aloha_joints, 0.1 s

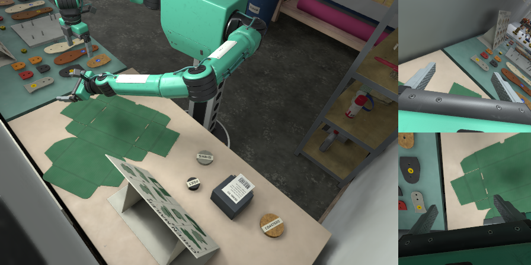R joints 98 67 -86 121 -82 98 -126, 477 -328 298, 0 0 -100, 0 100 0, 110. L joints 92 5 -111 84 15 -4 -84, 626 -255 227, 27 -89 -37, -89 -38 24, 110. Torso joints 669. Base. Camera 1066 580 987, -58 -29 -76, -55 83 11
[1.605, 0.086, -1.941, 1.460, 0.265, -0.078, -1.465, 1.00, 1.713, 1.173, -1.507, 2.106, -1.424, 1.709, -2.197, 1.00, 0.669, 0.000, 0.000, 0.000]

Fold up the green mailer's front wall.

[1.559, 0.065, -1.923, 1.457, 0.480, -0.375, -1.331, 1.00, 1.713, 1.173, -1.507, 2.106, -1.424, 1.709, -2.197, 1.00, 0.669, 0.000, 0.000, 0.000]
